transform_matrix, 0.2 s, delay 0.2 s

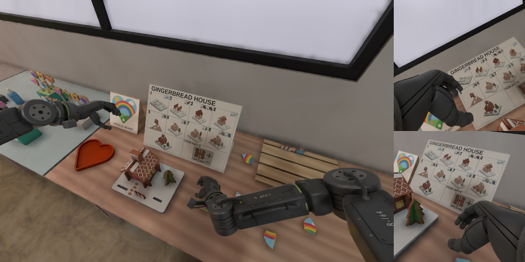R 407 25 104, 18 47 -87, 98 -19 10, 29, tips 12 19 105, 18 60 105, 3 60 105, -11 61 102, -23 62 92. L 541 340 301, 22 -38 -90, -91 25 -32, 45, tips 12 -10 104, 18 -68 106, 4 -68 105, -10 -69 102, -23 -70 92. Base. Camera 133 6 703, 69 6 -72, 9 -100 0
right matrix: 0.119 0.976 0.180 0.407 0.864 -0.192 0.466 0.025 0.489 0.100 -0.866 0.104; gripper: 0.029; thumb: 0.012 0.019 0.105; index: 0.018 0.060 0.105; middle: 0.003 0.060 0.105; ring: -0.011 0.061 0.102; little: -0.023 0.062 0.092
left matrix: -0.351 -0.911 0.215 0.541 -0.891 0.255 -0.376 0.340 0.287 -0.324 -0.901 0.301; gripper: 0.045; thumb: 0.012 -0.010 0.104; index: 0.018 -0.068 0.106; middle: 0.004 -0.068 0.105; ring: -0.010 -0.069 0.102; little: -0.023 -0.070 0.092
base: 0.000 0.000 0.000

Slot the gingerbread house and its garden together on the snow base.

right matrix: 0.119 0.976 0.181 0.407 0.865 -0.192 0.464 0.025 0.488 0.101 -0.867 0.104; index: 0.018 0.061 0.105; middle: 0.003 0.061 0.105; little: -0.023 0.061 0.092
left matrix: -0.352 -0.911 0.216 0.541 -0.891 0.254 -0.377 0.340 0.288 -0.325 -0.901 0.301; thumb: 0.013 -0.010 0.104; index: 0.018 -0.067 0.105; middle: 0.004 -0.067 0.105; ring: -0.011 -0.068 0.102; little: -0.023 -0.070 0.091
base: 0.017 -0.087 0.053
